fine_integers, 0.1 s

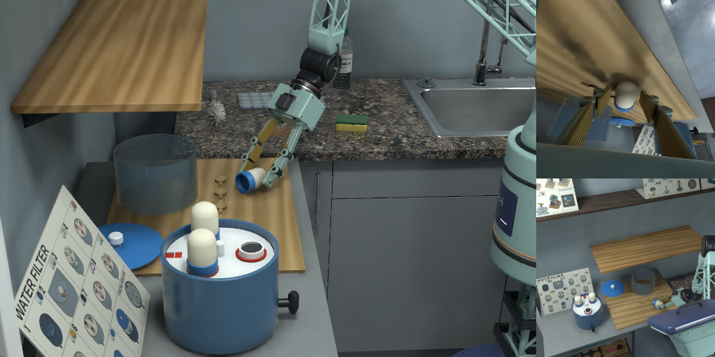R 760 -108 40, 51 48 -71, -68 74 0, 72. Camera 837 1749 946, -5 -89 -45, -100 5 0
76042,-10829,3967,-8690,22307,3600,7174

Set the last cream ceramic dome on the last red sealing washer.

75969,-10822,3952,-8693,22310,3605,3773
